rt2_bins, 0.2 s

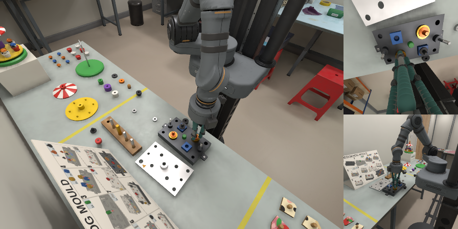R 334 128 64, -1 0 -100, 49 -87 0, 18. Base. Camera 694 293 657, -48 -41 -78, -67 74 3

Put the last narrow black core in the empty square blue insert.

0 129 127 141 128 128 128 218 128 128 128
